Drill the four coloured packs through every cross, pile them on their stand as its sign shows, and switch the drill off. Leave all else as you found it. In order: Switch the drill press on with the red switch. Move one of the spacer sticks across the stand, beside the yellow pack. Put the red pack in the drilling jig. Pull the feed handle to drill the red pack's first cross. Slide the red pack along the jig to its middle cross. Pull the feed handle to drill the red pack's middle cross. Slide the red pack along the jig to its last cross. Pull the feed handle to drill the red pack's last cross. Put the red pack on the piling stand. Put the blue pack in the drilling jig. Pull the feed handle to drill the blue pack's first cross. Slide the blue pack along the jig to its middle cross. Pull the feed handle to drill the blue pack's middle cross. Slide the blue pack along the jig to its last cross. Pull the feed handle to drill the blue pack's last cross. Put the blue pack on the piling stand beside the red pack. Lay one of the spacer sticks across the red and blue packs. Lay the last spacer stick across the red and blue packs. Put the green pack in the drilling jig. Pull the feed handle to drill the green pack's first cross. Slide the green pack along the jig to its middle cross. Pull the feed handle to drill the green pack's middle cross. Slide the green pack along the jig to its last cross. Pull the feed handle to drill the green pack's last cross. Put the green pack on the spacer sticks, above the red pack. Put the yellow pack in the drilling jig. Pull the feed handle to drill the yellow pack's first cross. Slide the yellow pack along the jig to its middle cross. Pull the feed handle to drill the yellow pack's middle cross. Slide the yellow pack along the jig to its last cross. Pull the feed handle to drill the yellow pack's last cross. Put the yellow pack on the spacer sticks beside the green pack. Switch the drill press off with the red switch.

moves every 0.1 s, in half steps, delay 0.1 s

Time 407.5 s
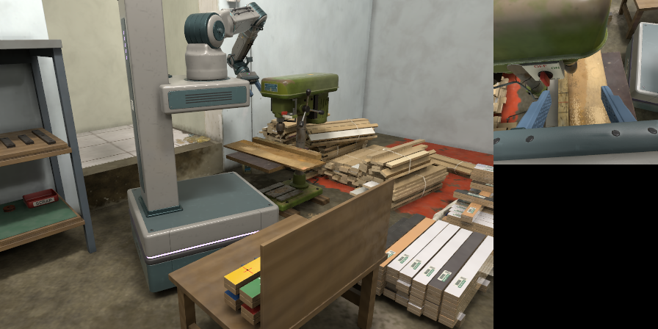C519 R512565704548571448426500433070e506477664

hold
hold
hold
hold
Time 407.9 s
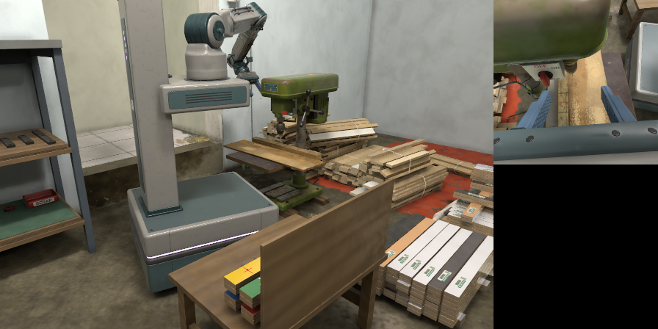C519 R512565704548571448426500433070e506477664

hold
hold
hold
hold
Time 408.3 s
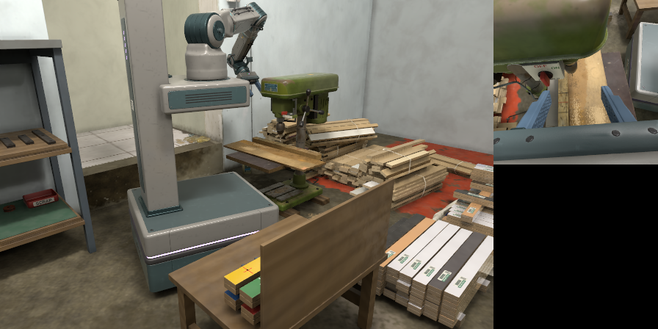C519 R512565704548571448426500433070e506477664

hold
hold
hold
hold
